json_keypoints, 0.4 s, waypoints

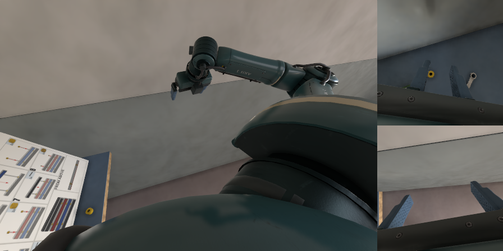R 449 -364 307, 51 -15 -85, -30 -96 0, 110. L 488 669 129, 56 36 -75, 55 -84 1, 38. Base. Camera 90 -54 605, 53 -46 -71, -66 -75 0
{"right": {"points": [388.6, -345.3, 409.2, 468.4, -301.5, 307.6, 430.0, -425.7, 307.0]}, "left": {"points": [420.8, 626.1, 218.4, 503.8, 645.3, 129.1, 472.2, 693.5, 128.7]}, "base": [0.0, 0.0, 0.000]}

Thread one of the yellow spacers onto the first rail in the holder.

{"right": {"points": [388.7, -345.2, 409.2, 468.5, -301.5, 307.5, 430.0, -425.7, 307.0]}, "left": {"points": [414.5, 638.3, 156.6, 497.1, 663.5, 68.5, 462.7, 709.7, 68.3]}, "base": [-0.1, 0.0, 0.000]}
